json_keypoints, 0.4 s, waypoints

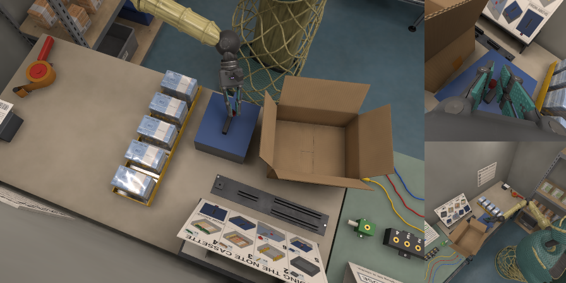R 688 142 188, 62 50 -61, 63 -78 -1, 16. Base. Camera 1131 346 1207, -28 -19 -94, -53 85 -2
{"arm": {"points": [613.9, 81.9, 260.9, 676.6, 156.2, 188.2, 699.3, 128.0, 187.9]}, "base": [0.0, 0.0, 0.000]}

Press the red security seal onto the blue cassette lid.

{"arm": {"points": [520.2, 71.3, 261.1, 601.5, 121.7, 187.9, 610.1, 103.7, 187.8]}, "base": [-0.7, 0.0, 0.000]}
